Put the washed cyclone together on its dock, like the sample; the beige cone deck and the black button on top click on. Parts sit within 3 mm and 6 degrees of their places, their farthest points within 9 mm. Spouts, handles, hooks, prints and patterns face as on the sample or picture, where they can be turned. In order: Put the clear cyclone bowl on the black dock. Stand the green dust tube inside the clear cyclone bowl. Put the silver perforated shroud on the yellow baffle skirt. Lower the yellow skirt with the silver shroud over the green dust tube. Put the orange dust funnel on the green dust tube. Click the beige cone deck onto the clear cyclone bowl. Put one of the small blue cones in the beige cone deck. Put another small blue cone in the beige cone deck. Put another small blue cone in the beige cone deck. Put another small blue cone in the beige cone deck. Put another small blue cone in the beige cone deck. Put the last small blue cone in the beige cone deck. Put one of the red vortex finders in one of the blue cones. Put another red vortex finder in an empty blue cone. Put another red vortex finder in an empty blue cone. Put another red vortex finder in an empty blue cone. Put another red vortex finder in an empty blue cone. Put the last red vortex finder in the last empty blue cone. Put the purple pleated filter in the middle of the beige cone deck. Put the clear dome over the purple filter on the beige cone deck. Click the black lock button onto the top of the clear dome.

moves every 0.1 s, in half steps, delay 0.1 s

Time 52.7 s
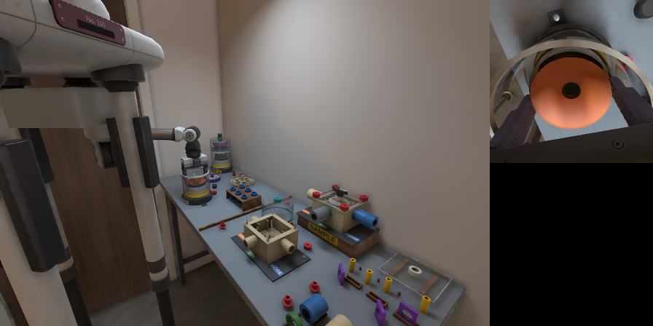C519 R439607493499600499585501553090e349545490

hold
hold
R500490500
R500478500
R500468500
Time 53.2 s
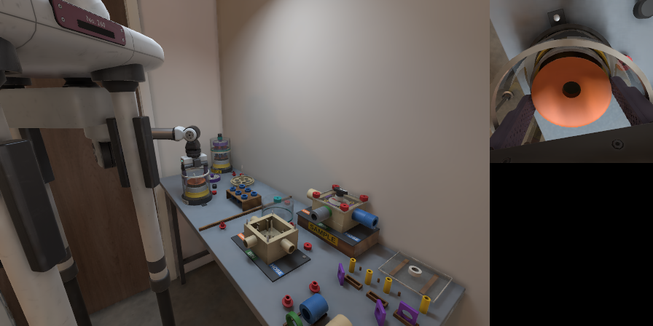C519 R439605493499600499585501553091e349544490

R500460500
R500454500
R500452500
R500456500
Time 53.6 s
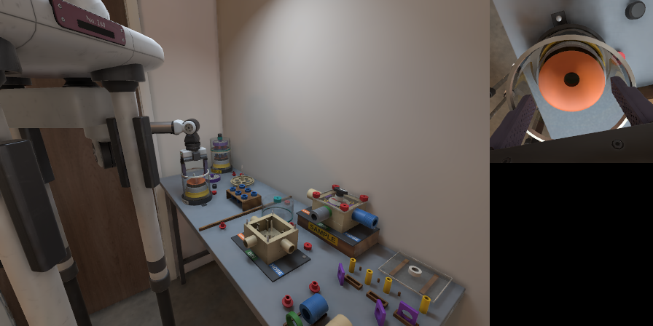C519 R439596493499600499585501553091e349539489

R504460504
R524466521
R550470543500500500460
R573484562500500500460
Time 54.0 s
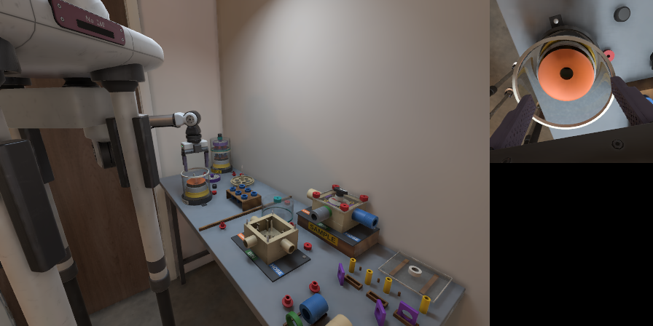C519 R444589497499600499585501553091e354535492

R586496572500500500460
R590506576
R590510576
R590516576501498499460
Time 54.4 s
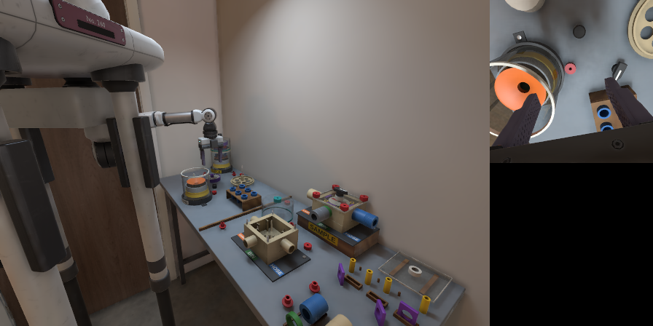C519 R462589512499600498585502553064e373534500

R590522576503498500467
R589526578e599522518
R588528576
R585528574501500499500
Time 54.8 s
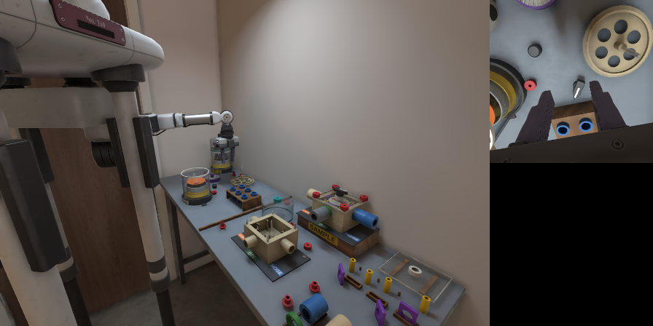C519 R480594528498600498584502554031e394538504

R579526568
R560522553
R540518536
R519510518
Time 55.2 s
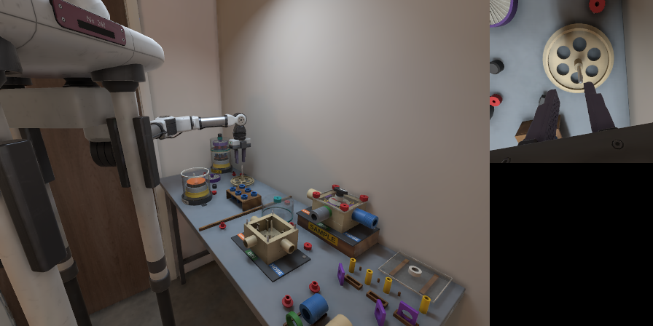C519 R493598539499600499584502554031e411540504

hold
R500502500
hold
hold
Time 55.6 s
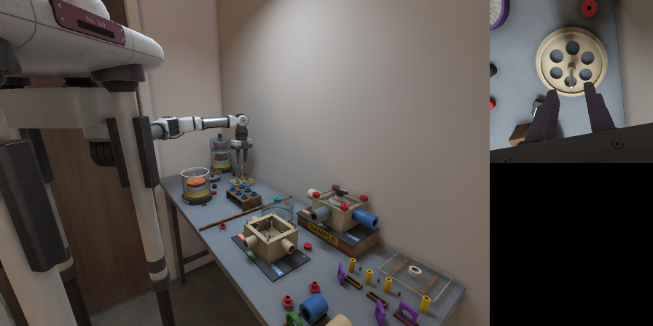C519 R494599539499600499584501554031e411540504

hold
R500528503
R500556503
R500580500
R500584500
